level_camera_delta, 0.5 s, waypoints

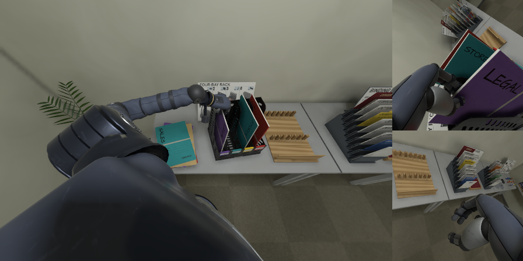R 595 315 9, -6 100 -6, 72 9 69, 22, tips 15 28 124, 23 65 125, 6 65 125, -10 40 66, -22 39 60. L 134 521 443, 16 95 28, -98 19 -8, 1, tips 15 -38 124, 23 -54 125, 6 -54 125, -10 -42 56, -22 -42 51. Base. Head 43 57. Camera 1625, 0 84 54, 100 0 0

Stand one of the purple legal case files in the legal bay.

R500500500500500500499t500500500r500500500l500500499 L499525500500500500499t500494498i499503499m500503499r500500500l501501500 B500500500
